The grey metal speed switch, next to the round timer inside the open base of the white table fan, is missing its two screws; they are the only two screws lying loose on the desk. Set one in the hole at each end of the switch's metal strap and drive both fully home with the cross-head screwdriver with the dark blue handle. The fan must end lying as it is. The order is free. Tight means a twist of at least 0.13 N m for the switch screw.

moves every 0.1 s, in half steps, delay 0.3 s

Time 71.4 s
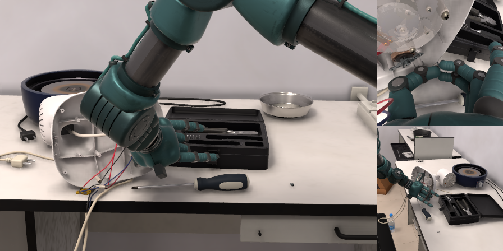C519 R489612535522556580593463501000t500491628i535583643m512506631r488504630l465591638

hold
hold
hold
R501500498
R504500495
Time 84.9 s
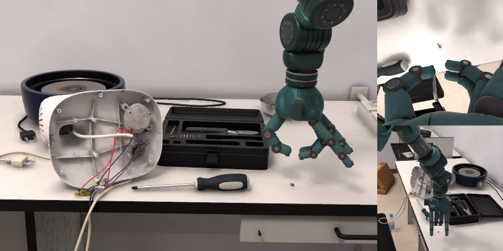C519 R553607526500600500597500478014t500483628i535603629m512515631r488515631l465603629

R499528502
R500534500500504500500
R500532500500504500500
R498532499500504500500
R498532501500504500500
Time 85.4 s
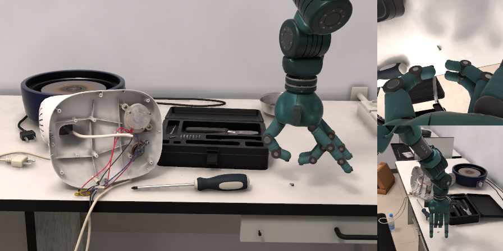C519 R553611526500600500597500476014t500483628i535603629m512515631r488515631l465603629

R499532502500504500500
R500532500500504500500
R500530500500504500500
R498528499500504500500
R500522500
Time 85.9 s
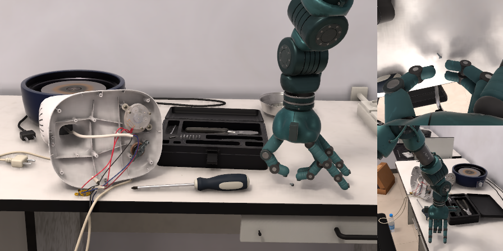C519 R553620526500600500596500473014t500483628i535603629m512515631r488515631l465603629

R500514500
hold
hold
Rt500501500m500498500r500498500
Rt500504500m500495500r500495500
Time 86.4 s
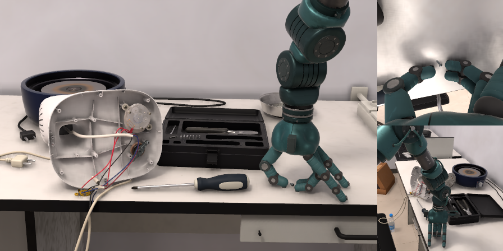C519 R552624526500600500596500471014t500483628i535603629m512515630r488515631l465603629

hold
Rt500504500m500495500r500495500
Rt500504500m500495500r500495500
Rt500504500m500495500r500495500
Rt500504500m500495500r500495500
Rt500504500r500497500
Rt500504500
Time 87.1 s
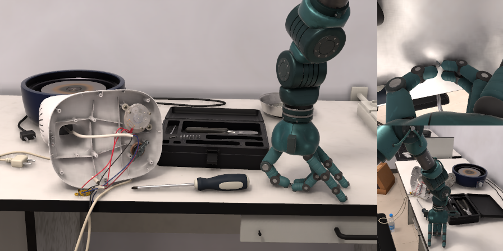C519 R552624526500600500596500471003t500487628i535603629m512508630r488508630l465603629

Rt500500499m500499499
Rt500501498i500497503m500498498r500499499l500495504
Ri500494505m500497498l500494505
Rt500502499i500494505r500498499l500494505
Ri500494505m500497499l500494505
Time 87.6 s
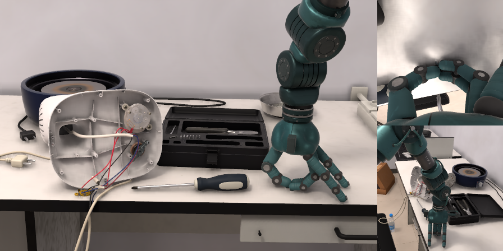C519 R552624526500600500596500471000t500490628i535602630m512506630r488504630l465602630

Ri500494505l500494505
hold
Ri500493505l500494505
Ri500493506l500494505
R498500499
